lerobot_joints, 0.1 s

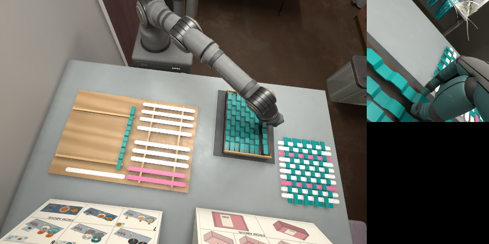R joints -34 64 30 35 -1 56 -45, 454 494 59, 0 0 -100, 5 100 0, 6, tips 13 25 105, 13 51 105, 5 37 60. Torso joints 476. Base. Camera 708 170 690, -33 1 -94, -10 99 5
{"j1.pos": -34.4, "j2.pos": 64.0, "j3.pos": 29.5, "j4.pos": 35.3, "j5.pos": -1.0, "j6.pos": 56.1, "j7.pos": -45.2, "grip.pos": 7, "thumb_x.pos": 12.8, "thumb_y.pos": 25.1, "thumb_z.pos": 104.7, "index_x.pos": 13.1, "index_y.pos": 50.5, "index_z.pos": 105.3, "middle_x.pos": 5.1, "middle_y.pos": 36.7, "middle_z.pos": 60.5, "t1.pos": 476.3, "forward.pos": 0.0, "left.pos": 0.0, "turn_left.pos": 0.0}

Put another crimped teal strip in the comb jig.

{"j1.pos": -33.9, "j2.pos": 64.3, "j3.pos": 29.6, "j4.pos": 36.6, "j5.pos": -0.9, "j6.pos": 54.7, "j7.pos": -45.8, "grip.pos": 4, "thumb_x.pos": 12.9, "thumb_y.pos": 26.7, "thumb_z.pos": 104.4, "index_x.pos": 13.2, "index_y.pos": 49.2, "index_z.pos": 104.9, "middle_x.pos": 5.1, "middle_y.pos": 36.6, "middle_z.pos": 60.2, "t1.pos": 476.3, "forward.pos": 0.1, "left.pos": -0.1, "turn_left.pos": 0.0}
